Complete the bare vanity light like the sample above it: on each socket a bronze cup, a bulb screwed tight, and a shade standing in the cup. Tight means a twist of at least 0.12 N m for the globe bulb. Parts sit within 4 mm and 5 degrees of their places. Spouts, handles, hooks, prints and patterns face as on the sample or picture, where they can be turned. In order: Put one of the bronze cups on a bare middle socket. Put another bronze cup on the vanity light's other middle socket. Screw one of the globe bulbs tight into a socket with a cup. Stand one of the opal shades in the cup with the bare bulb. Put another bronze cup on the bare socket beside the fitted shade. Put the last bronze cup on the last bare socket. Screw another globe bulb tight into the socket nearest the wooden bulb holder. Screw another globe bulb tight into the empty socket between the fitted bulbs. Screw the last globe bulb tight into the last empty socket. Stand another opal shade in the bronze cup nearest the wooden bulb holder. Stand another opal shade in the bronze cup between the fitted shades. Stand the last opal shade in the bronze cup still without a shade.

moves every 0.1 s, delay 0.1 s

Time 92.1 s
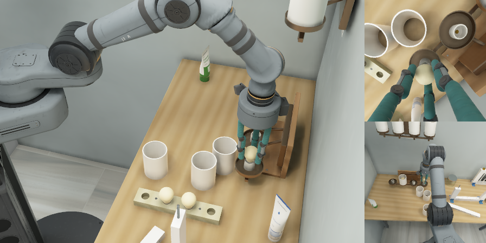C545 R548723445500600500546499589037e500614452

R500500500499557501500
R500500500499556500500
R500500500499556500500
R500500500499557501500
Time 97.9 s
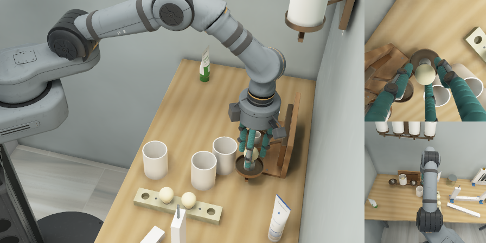C545 R548723445500600500466500406051e498620458

hold
R500494500
R500485500500500499500
R499472499500495499500
R495460498500486499500
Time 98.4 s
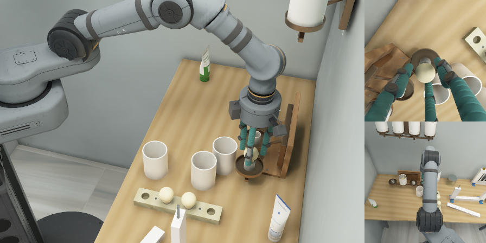C545 R548720445501600500465500406051e497618459

R484465491500473500500
R468487481500460501500
R457507475500451502500
R455517474500447502500
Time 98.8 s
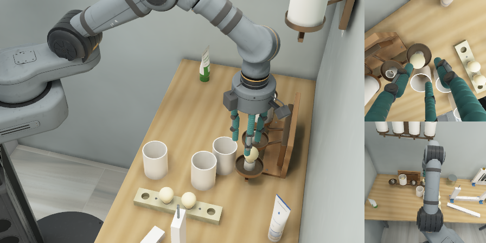C545 R541708441502600499503499400051e490607457

R457521476501445501500
R458523477501445501500
R459524477500447501503
R460525477500450501500
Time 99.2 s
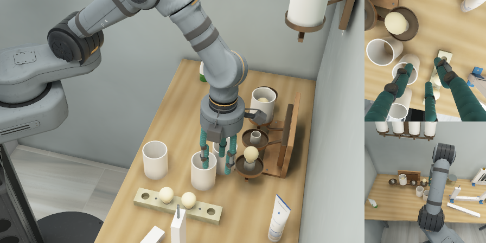C545 R522717430501600500573500432051e484602449

R464522480500459500500
R473516485500471500500
R484509491500483501500
R493504497500493501500
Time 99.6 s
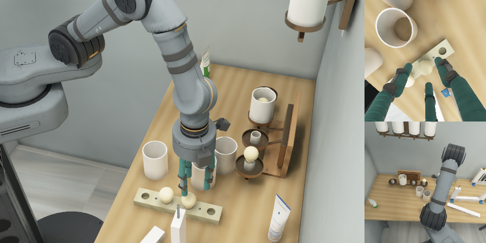C545 R507726421501600500599499485054e481602439

hold
hold
hold
R501508499
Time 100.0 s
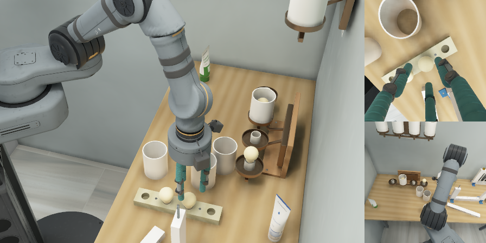C545 R506727420500600500600500492054e481603438

R501518498
R501525498
R500527499500500500492
R500523500
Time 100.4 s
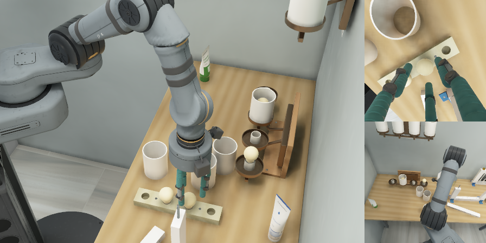C545 R506733420500600500600500492054e484607435

R500517500500500499481
R500508500
hold
R500500500
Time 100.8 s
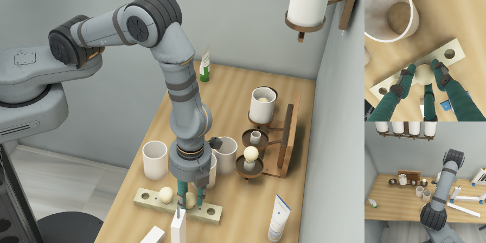C545 R506741420500600500600500492038e487613433

R500499500
R500490500
R500479500500497500500
R502466502500483500500
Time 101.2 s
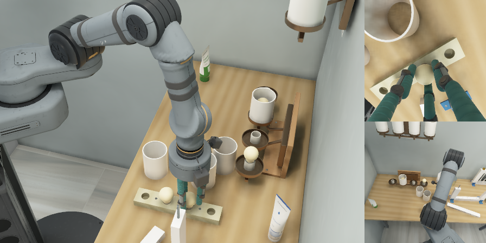C545 R506739420500600500600500492037e486612433

R505459505500466500500
R511461511500454500500
R516468516500448501500
R520475520500445501500
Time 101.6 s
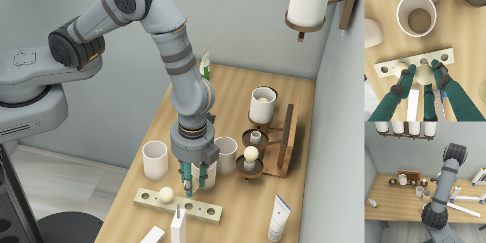C545 R508724422501600500594499534037e481600439

R522481522501444501500
R523485522501445500500
R523488522501445500500
R523490523501445500500
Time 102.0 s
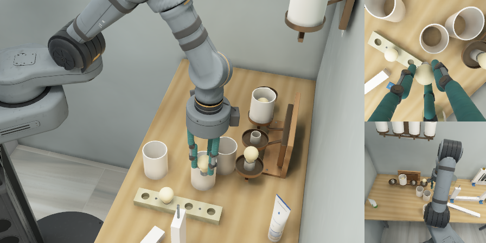C545 R517715431500600500540500592037e482596447

R523492523501445500500
R523494522501445500500
R523495522501445500500
R523497523501445500500
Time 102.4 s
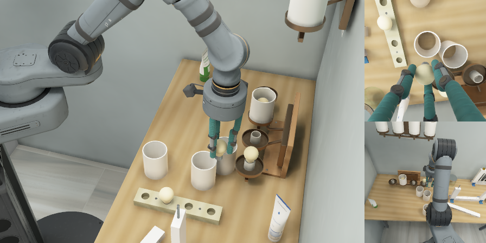C545 R528710442499600500451500587037e486598452

R523498524501445499500
R524499524501445499500
R524501524501446500500
R526503525500446500500
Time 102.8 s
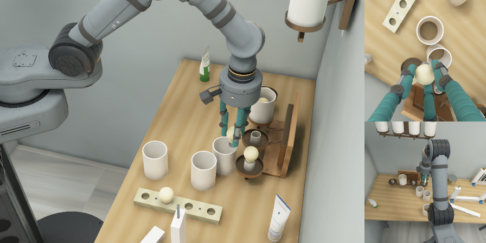C545 R537710452500600500406500533037e490600455

R527505526501445499500
R527508527501446499500
R527511526501449499500
R522512522500459499500
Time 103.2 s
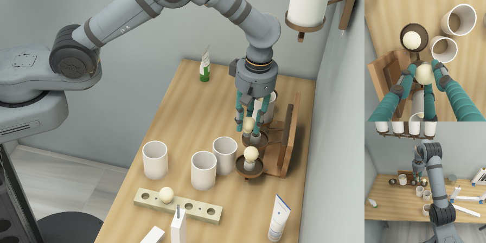C545 R548712463499600500410499455037e497608460

R516511515500471499500
R508506508501485499500
R503501502501495500500
hold
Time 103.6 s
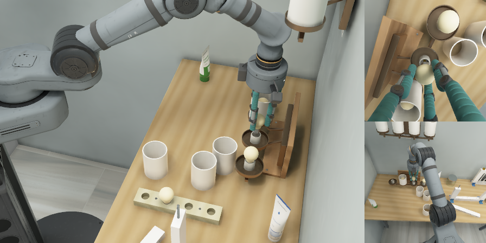C545 R554716470500600500439500421037e502616464

hold
R500504500500501499500
R499508499
R499510499
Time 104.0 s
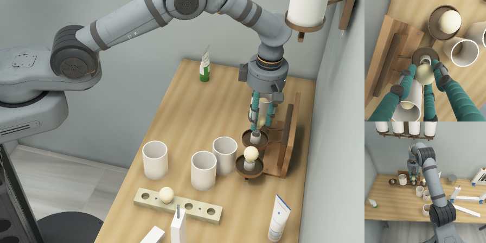C545 R555716470500600500439500420037e502617464

R500509499
R500509500
R500508500
R500505500
